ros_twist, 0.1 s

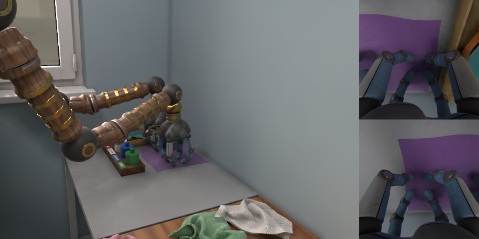R 722 -125 800, 9 -2 -100, 85 52 7, 44, tips 0 -32 179, 33 -1 179, 0 32 179, -32 0 179. L 764 40 800, 9 -2 -100, -52 85 -6, 45, tips 0 33 179, 33 1 179, 0 -32 179, -32 0 179. Base. Camera -47 -1023 1341, 63 72 -30, 76 -65 3

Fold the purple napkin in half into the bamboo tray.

right_twist: {linear: {x: 0.016, y: -0.001, z: -0.001}, angular: {x: 0.00, y: 0.00, z: 0.00}}
right_gripper: {position: 0.044}
right_thumb: {thumb_x: 0.000, thumb_y: 0.000, thumb_z: 0.000}
right_index: {index_x: 0.000, index_y: 0.000, index_z: 0.000}
right_middle: {middle_x: 0.000, middle_y: 0.000, middle_z: 0.000}
right_ring: {ring_x: 0.000, ring_y: 0.000, ring_z: 0.000}
left_twist: {linear: {x: 0.013, y: -0.004, z: 0.004}, angular: {x: 0.00, y: 0.00, z: 0.00}}
left_gripper: {position: 0.045}
left_thumb: {thumb_x: 0.000, thumb_y: 0.000, thumb_z: 0.000}
left_index: {index_x: 0.000, index_y: 0.000, index_z: 0.000}
left_middle: {middle_x: 0.000, middle_y: 0.000, middle_z: 0.000}
left_ring: {ring_x: 0.000, ring_y: 0.000, ring_z: 0.000}
cmd_vel: {linear: {x: 0.000, y: 0.000}, angular: {z: 0.00}}
